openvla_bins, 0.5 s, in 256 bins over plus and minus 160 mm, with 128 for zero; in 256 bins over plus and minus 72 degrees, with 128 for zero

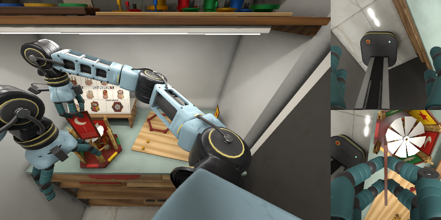R -351 17 469, -7 78 62, -21 -62 76, 0, tips 19 -7 130, 19 7 130, -19 6 131, -19 -7 130. L -262 165 339, 0 78 63, 50 -54 67, 112, tips 19 66 131, 19 -66 131, -19 -66 131, -19 66 131. Base. Head -60 39. Camera 1458, 0 -77 -63

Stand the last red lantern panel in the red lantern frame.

111 140 113 128 140 138 0 128 128 128 128 128 128 128 128 128 128 128 128 128 128 128 128 128 128 255 128 128 128 128 128 128 128 128 128 128 128 128 128 128 128 128 128
